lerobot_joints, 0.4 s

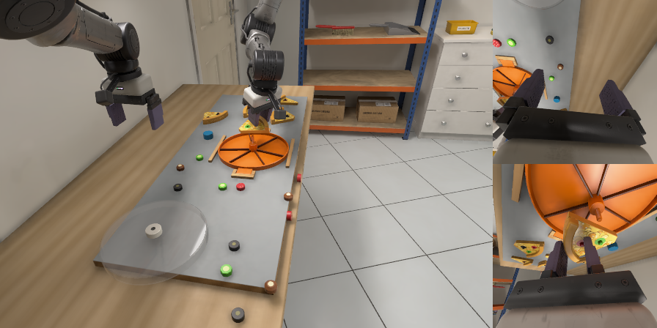R joints 29 12 -108 113 16 -109 -31, 149 -15 108, 22 -24 -95, 65 76 -4, 30. L joints 64 52 -103 118 58 -69 -18, 375 230 199, 0 0 -100, 100 -3 0, 94. Torso joints 581. Base. Camera -70 800 495, 26 -80 -54, -96 -27 -6
{"right_j1.pos": 29.1, "right_j2.pos": 12.1, "right_j3.pos": -108.4, "right_j4.pos": 113.0, "right_j5.pos": 16.3, "right_j6.pos": -109.4, "right_j7.pos": -31.0, "right_grip.pos": 32, "left_j1.pos": 63.8, "left_j2.pos": 51.9, "left_j3.pos": -103.0, "left_j4.pos": 118.0, "left_j5.pos": 58.0, "left_j6.pos": -69.4, "left_j7.pos": -17.7, "left_grip.pos": 100, "t1.pos": 581.2, "forward.pos": 0.0, "left.pos": 0.0, "turn_left.pos": 0.0}

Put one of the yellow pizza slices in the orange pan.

{"right_j1.pos": 18.4, "right_j2.pos": 7.8, "right_j3.pos": -92.0, "right_j4.pos": 105.7, "right_j5.pos": 17.4, "right_j6.pos": -114.8, "right_j7.pos": -9.1, "right_grip.pos": 20, "left_j1.pos": 63.8, "left_j2.pos": 51.9, "left_j3.pos": -103.0, "left_j4.pos": 118.0, "left_j5.pos": 58.0, "left_j6.pos": -69.4, "left_j7.pos": -17.7, "left_grip.pos": 100, "t1.pos": 581.2, "forward.pos": 0.0, "left.pos": 0.1, "turn_left.pos": 0.0}
